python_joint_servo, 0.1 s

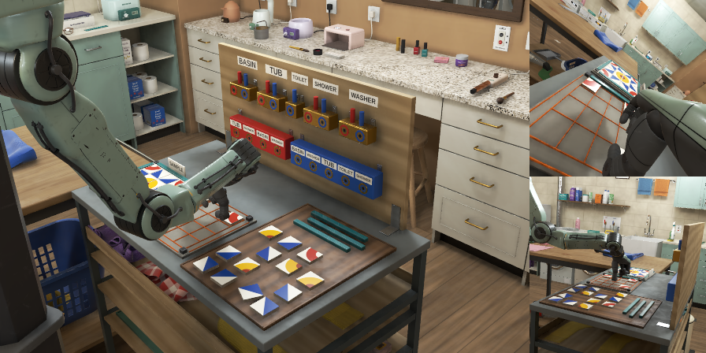R joints 7 22 74 40 -82 -73, 645 78 43, 4 8 -100, 41 91 9, 28, tips 22 24 129, 22 89 131, 8 52 90, -13 49 79. Torso joints 767. Base. Camera -563 -786 893, 78 44 -45, 48 -88 -4
arm.servo_j([0.115, 0.376, 1.283, 0.703, -1.432, -1.282])
arm.gripper.move(0.028)
arm.move_thumb(0.022, 0.024, 0.129)
arm.move_index(0.022, 0.089, 0.131)
arm.move_middle(0.008, 0.052, 0.090)
arm.move_ring(-0.013, 0.049, 0.079)
torso.move(0.767)
base.move(0.000, 0.000, 0.000)

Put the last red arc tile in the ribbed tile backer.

arm.servo_j([0.208, 0.394, 1.259, 0.703, -1.506, -1.366])
arm.gripper.move(0.029)
arm.move_thumb(0.021, 0.024, 0.128)
arm.move_index(0.021, 0.089, 0.131)
arm.move_middle(0.008, 0.053, 0.089)
arm.move_ring(-0.013, 0.049, 0.080)
